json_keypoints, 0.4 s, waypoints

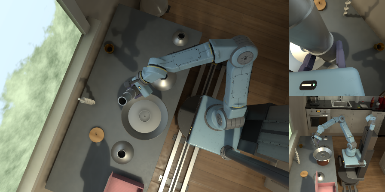R 601 39 1035, 49 51 -70, 82 -54 18, 49. Base. Camera 492 143 1950, 3 -10 -99, -94 -33 0
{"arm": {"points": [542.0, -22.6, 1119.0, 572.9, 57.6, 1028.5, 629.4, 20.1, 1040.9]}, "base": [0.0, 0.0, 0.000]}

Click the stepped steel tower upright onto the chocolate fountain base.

{"arm": {"points": [464.4, 18.3, 1096.2, 510.2, 118.8, 1040.8, 556.8, 82.0, 1044.4]}, "base": [0.1, 0.2, 0.000]}
